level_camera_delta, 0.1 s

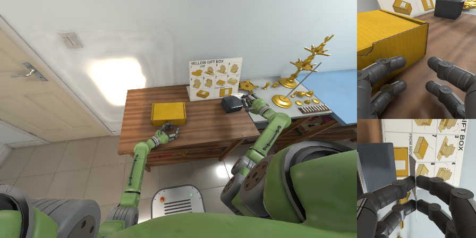R 435 559 558, -22 31 93, -8 -95 30, 0, tips 18 -6 146, 18 6 146, -18 5 146, -18 -6 146. L -29 699 410, 67 27 69, 71 0 -70, 27, tips 18 21 147, 18 -22 146, -18 -21 147, -18 21 147. Base. Head -8 55. Camera 1515, 0 82 57, 100 0 0

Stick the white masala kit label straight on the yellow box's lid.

R500497502500500500500t500509496i500488494m500487494r500515493 L500500500500500500499i500500500m500499499r500499500 B500500500
